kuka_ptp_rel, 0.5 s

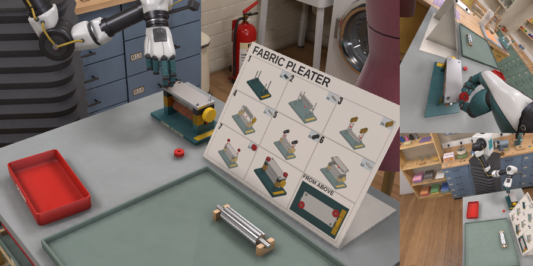R joints 15 0 100 -38 -106 70, 424 -333 116, 0 1 -100, 11 -99 -1, 18, tips 16 31 124, 24 64 125, 6 64 124, -10 41 57, -21 40 52. Torso joints 457. Base. Camera 429 -1702 786, 5 85 -52, 100 -6 0

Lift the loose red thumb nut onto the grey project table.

PTP_REL {A1 -9.31, A2 6.94, A3 13.55, A4 18.29, A5 12.95, A6 -26.81}
GRIP(3.0)
SET_thumb({thumb_x 0.5, thumb_y 3.0, thumb_z -1.5})
SET_index({index_x -0.1, index_y -0.9, index_z -0.2})
SET_middle({middle_x 0.4, middle_y -1.1, middle_z 0.0})
SET_ring({ring_x -0.9, ring_y 1.2, ring_z -1.1})
SET_little({little_x -0.5, little_y 1.2, little_z -1.0})
